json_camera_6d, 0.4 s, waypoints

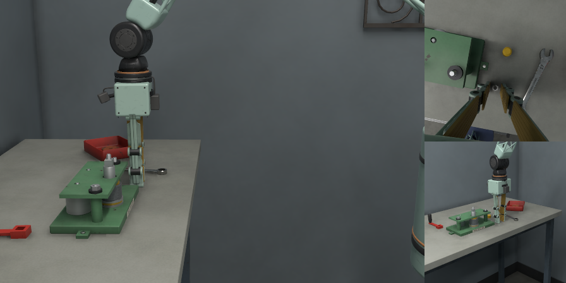R -189 85 1347, 0 97 25, -5 -25 97, 32. Base. Camera 440, 0 -97 -25
{"arm": {"position": [-0.189, 0.085, 1.347], "rotation": [-0.999, 0.015, -0.045, -0.048, -0.249, 0.967], "gripper": 0.032}, "base": [0.000, 0.000, 0.000]}

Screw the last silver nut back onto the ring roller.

{"arm": {"position": [-0.189, 0.085, 1.347], "rotation": [-0.999, 0.013, -0.046, -0.048, -0.250, 0.967], "gripper": 0.008}, "base": [0.000, 0.000, 0.000]}
